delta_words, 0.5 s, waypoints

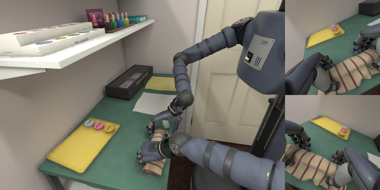R 44 538 533, -11 95 -28, -96 -2 29, 46, tips 15 17 124, 21 77 125, 4 78 125, -12 78 121, -27 80 109. L 12 538 421, 6 96 29, 96 2 -29, 47, tips 15 -15 125, 21 -77 125, 4 -78 125, -12 -78 122, -28 -80 109. Base. Camera 1021, -3 50 87, 100 6 0

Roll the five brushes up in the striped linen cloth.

R left 1 down 3 away 1 tipaway 0 close 3t499503500i500500500m500499500r500500500l500500500 L left 1 down 3 near 1 tipaway 0 close 16t499495499i500500500m500501500r500500500l500500500 B500500500
